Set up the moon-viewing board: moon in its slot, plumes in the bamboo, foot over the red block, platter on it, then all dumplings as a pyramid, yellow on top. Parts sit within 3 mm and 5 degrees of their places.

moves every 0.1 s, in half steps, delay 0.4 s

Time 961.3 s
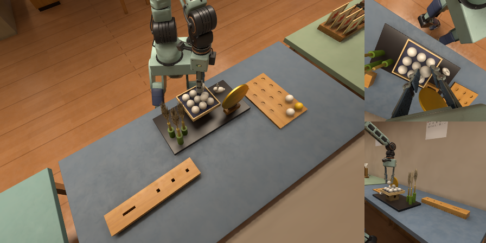C562 R508650376500600500523500597035e473541446

R500502500
hold
hold
hold
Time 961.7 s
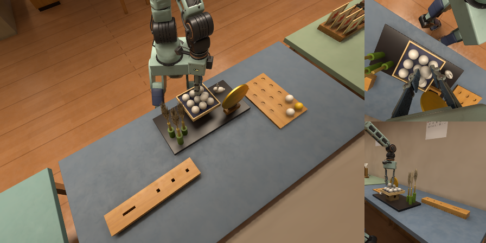C562 R506654375500600500523500597035e473541444

R500510500
R500520500
R500516500
R498508501499500498510
R500504500499500498507
hold
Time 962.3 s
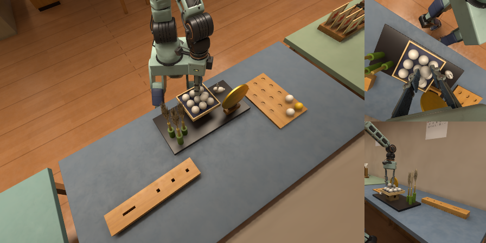C562 R506655375500600500523500597035e473541443

hold
R500496500
R500482500
R503466501500500500510
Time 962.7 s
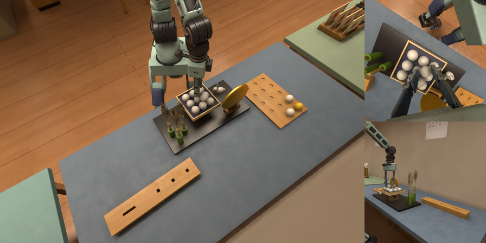C562 R506657375500600500523500597042e474541442

R520452494
R544444486
R568448480
R585452477
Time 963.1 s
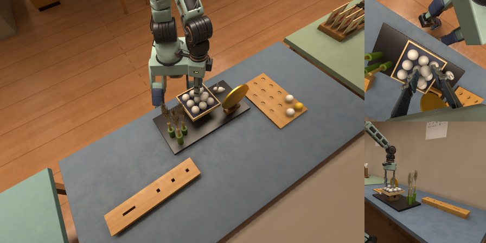C562 R506656375500600500523500597042e473541443

R594458476
R596466476500500500500
R600476479
R604484484
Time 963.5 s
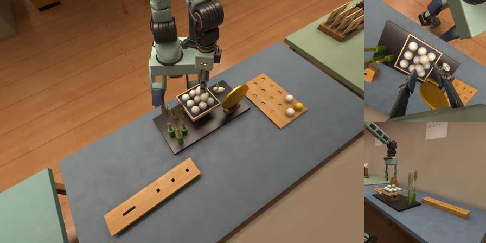C562 R515644373500600500523500597052e474541443

R603500486
R602514489
R602528489
R597536488499498498500
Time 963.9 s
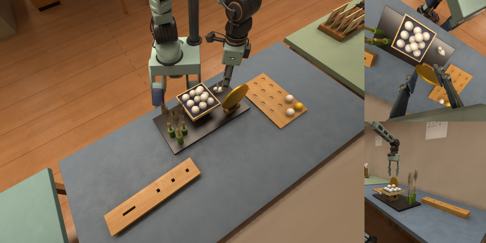C562 R536637368500600500523500597052e478542428

R596544486
R596548486
R591550487
R591552487
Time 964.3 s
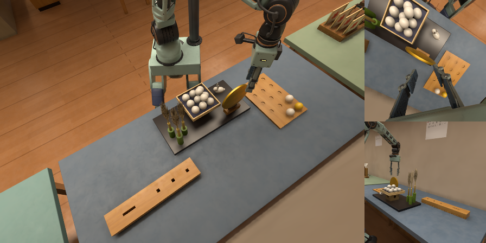C562 R559639365499600500523500597052e488548411

R591552487
R590554485
R586556486
R581554486
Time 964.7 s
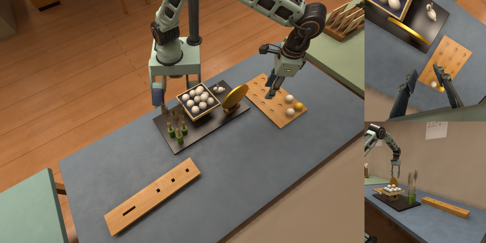C562 R580649363499600501522500598052e503559399

R566550489
R551546491
R533538493
R520530494
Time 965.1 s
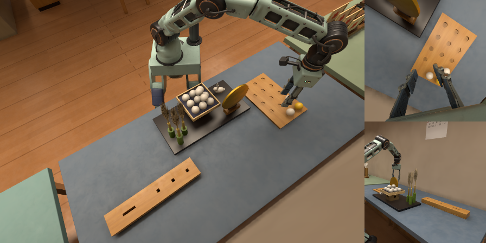C562 R600661360499600501522500598052e520575393

R511522498
R503514498
R500508500
R500504500
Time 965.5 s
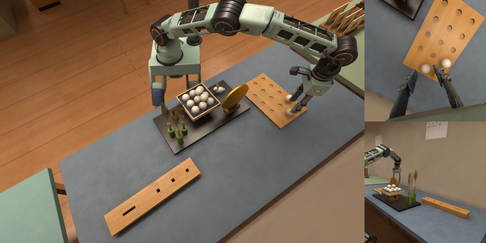C562 R612671358499600500522500598052e532589392

hold
hold
hold
R499516498
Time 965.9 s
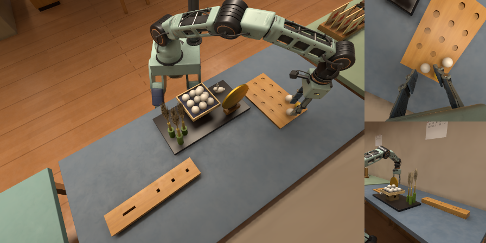C562 R613675358500600500522500598052e533591391

R499530498
R499534498
R502526499
R500518500
R500510500
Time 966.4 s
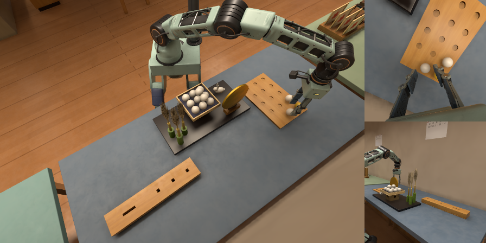C562 R613676358500600500522500598052e533591391

hold
hold
R500500500499498498479
hold
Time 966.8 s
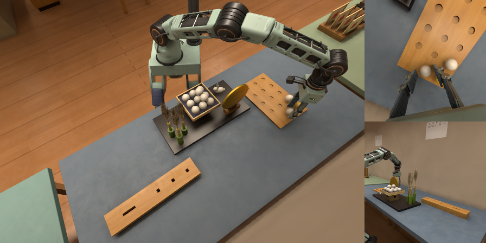C562 R613682358500600500522500598052e533593390

R500500500500500500500
hold
R500500500
hold
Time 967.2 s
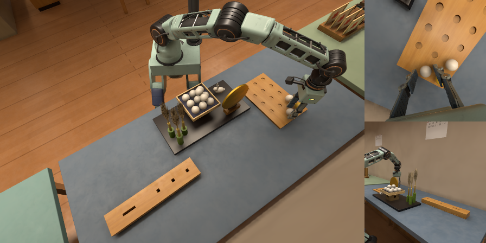C562 R613682358501600499521500598048e533593390

R500498500500500500495
R497484499
R490468499
R463454495
R437444490
R418444491
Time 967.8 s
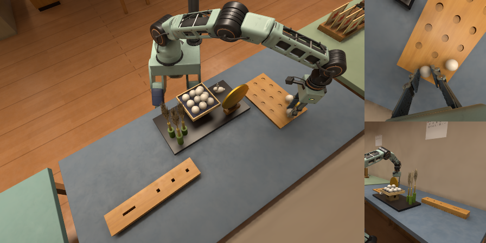C562 R613682358501600500521500598035e533593390

R411448491
R407454488e425438501
R406454487
R404456488
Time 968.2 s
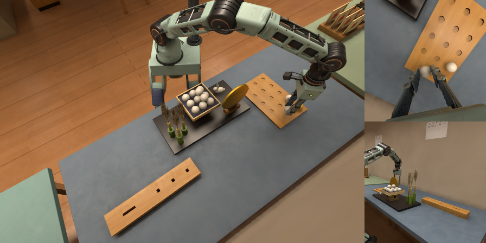C562 R605673356501600499521501598035e526582390

R405456489501502502500
R405456489
R406454491
R408450490
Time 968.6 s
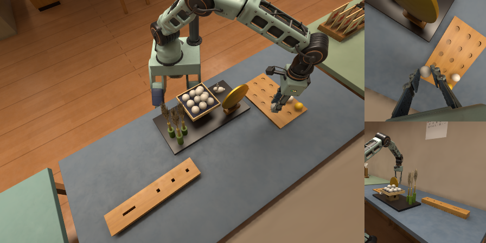C562 R585662354501600499521501598035e508567391

R409448487
R409454484502500503500
R407462484
R402478496
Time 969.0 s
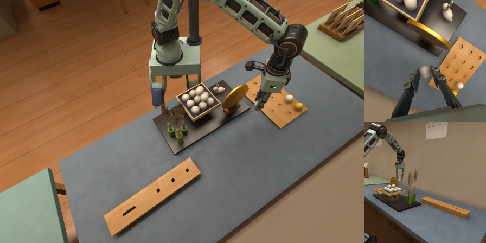C562 R564653352501600499522501597035e493556398

R398490511
R401502523500502500500
R402512532
R406520539
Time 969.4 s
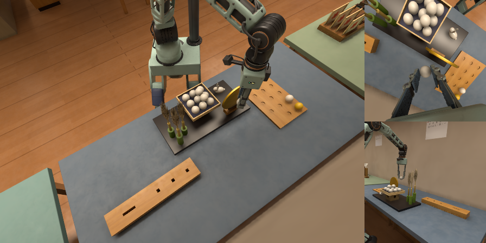C562 R544643348500600500522500597035e482549407

R414524541
R432526534
R446528527
R464528518
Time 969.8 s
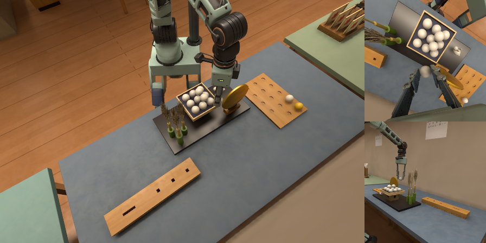C562 R521643353501600499523501597035e475543422

R479526511
R492520503501500502500
R498514501
R500508500
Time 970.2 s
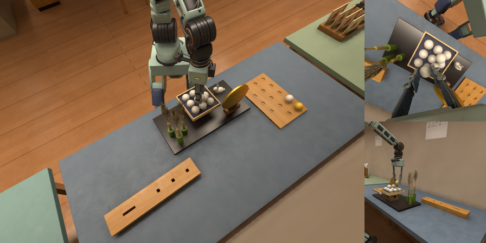C562 R506649360501600499523501597035e473541434

R500504500
hold
hold
hold
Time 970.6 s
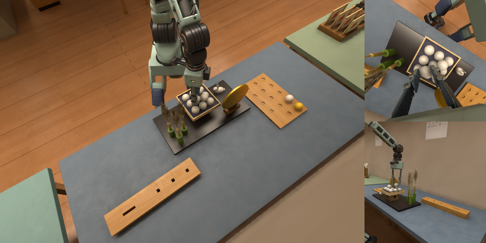C562 R503653362500600500523500597035e473541433

R502508499
R502516499
R502518499
R500514500
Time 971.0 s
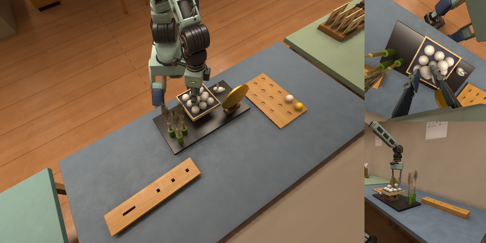C562 R503654362500600500523500597035e473541433

R501510502
R500504500500500500510
R500502500500500500507
hold
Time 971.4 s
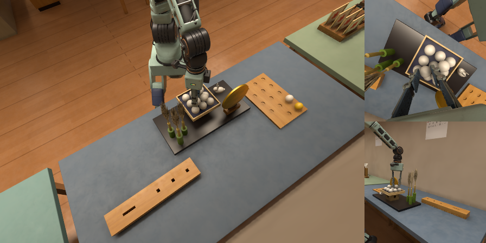C562 R503657361500600500523500597035e473541431

R500500500
R500496500
R500480500
R504462500500500500510
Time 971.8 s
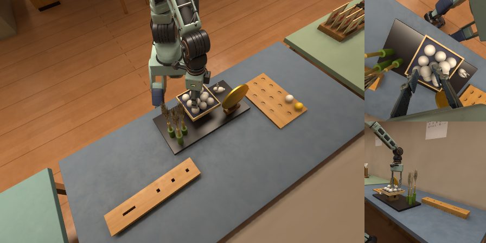C562 R503658361500600500523500597043e473542430

R525450498
R550444497
R576446496
R593452497
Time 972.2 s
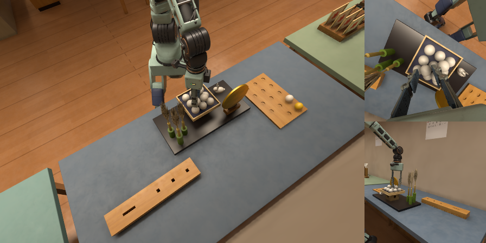C562 R503655361500600500523500597042e473541431

R600462498
R604466500
R606472506
R607480508
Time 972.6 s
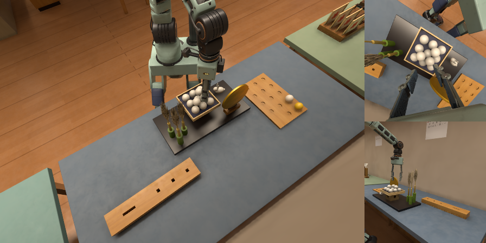C562 R516643361500600500523500597052e474541432

R607496508
R608512505499498498500
R606526506
R602536508
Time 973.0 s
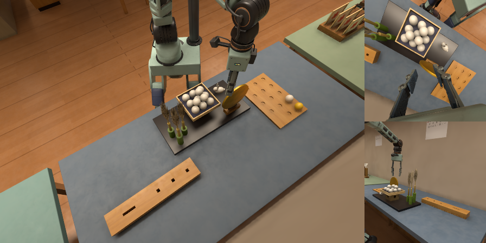C562 R539636362499600500523500597052e478543422

R602544511
R600548515
R597548519
R595550522
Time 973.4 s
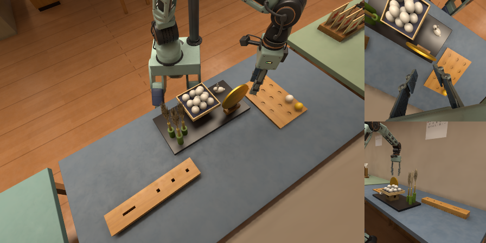C562 R563639363499600500522500597052e488549408

R593552523
R592554525499498498500
R590554526
R585556526
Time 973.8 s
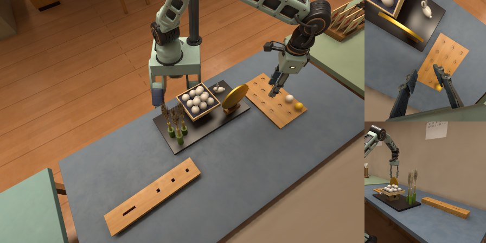C562 R585649367499600500522500597052e503559399

R573554522
R558548517
R538540511
R523532507
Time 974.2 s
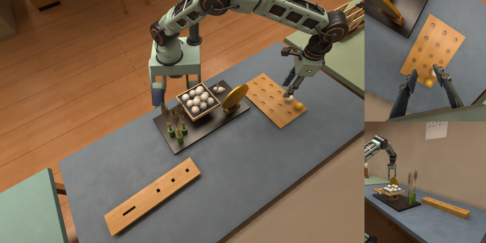C562 R605661373499600500522500598052e521572396

R513524501e507516493
R504516500
R499510498
hold
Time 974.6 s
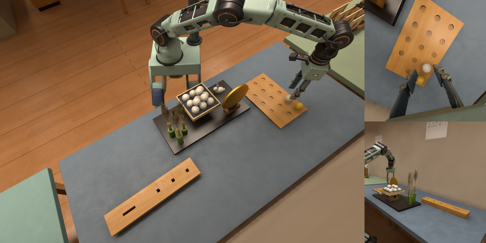C562 R616672377499600500522500598052e532584397

R500502500
hold
hold
hold
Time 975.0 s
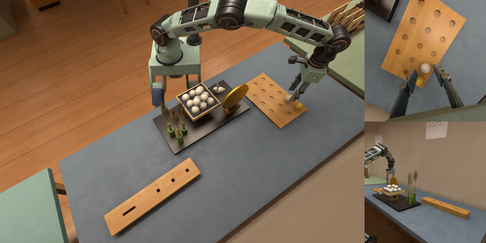C562 R617675377500600500522500598052e534586396

R500514500
R500528500499500498500
R500534500
R498528501
R500518500
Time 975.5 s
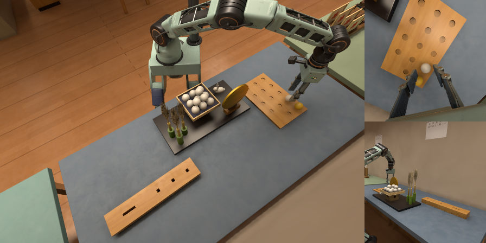C562 R617675377500600500522500598052e534586396

R500510500
hold
hold
R500500500500500500479
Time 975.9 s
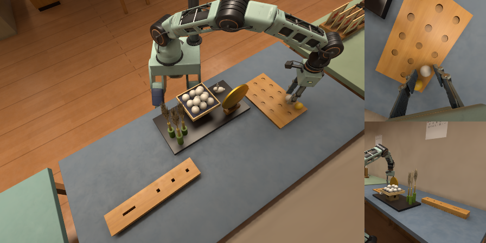C562 R617682377501600499522500598052e534587396

hold
hold
hold
hold
hold
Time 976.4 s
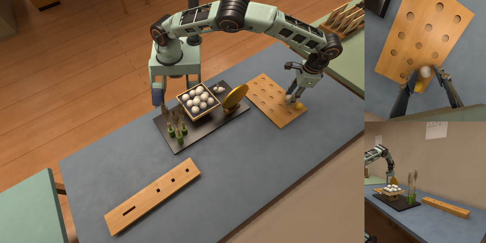C562 R617682377501600499522500598052e534588395

R500496500500500500495
R497482502
R488464503
R460448511
R434440519
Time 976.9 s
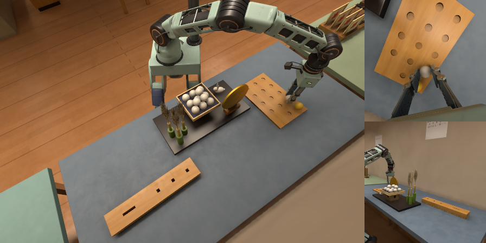C562 R617682377501600499522500598035e534588395

R415438523
R407444526
R402450525
R402452525
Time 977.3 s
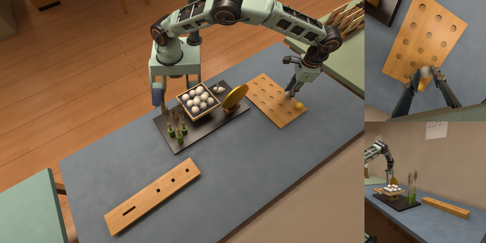C562 R611674379501600499522501598035e530581396

R402454522502502503500
R401456520
R397460514
R396462507
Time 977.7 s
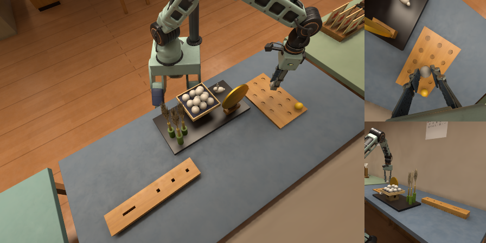C562 R591662384502600499522501598035e511562401

R394464494
R395466484
R396470474
R397472469
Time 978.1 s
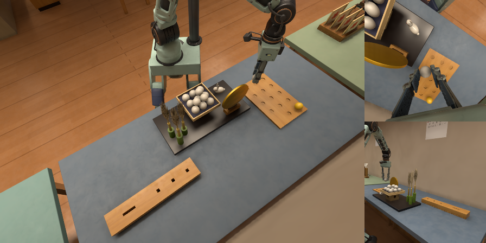C562 R568653388501600499522501597035e493549412

R396474464
R398480463501502502500
R398486463
R395492465501500502500
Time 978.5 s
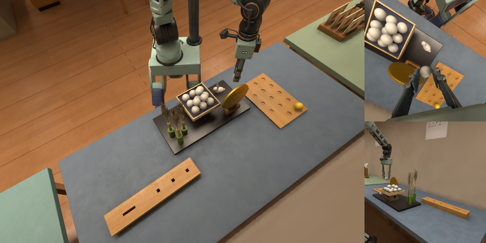C562 R545646384501600499522501597035e480542429

R395502470
R398516475
R413528482
R433536488
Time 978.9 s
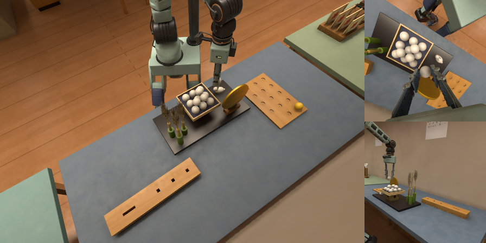C562 R523642376501600500523500597035e475541442

R460538493
R479538497
R492528498
R499518498
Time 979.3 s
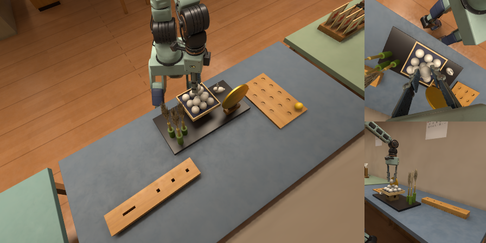C562 R502646371501600500523500597035e473541446

hold
R501504502
hold
hold
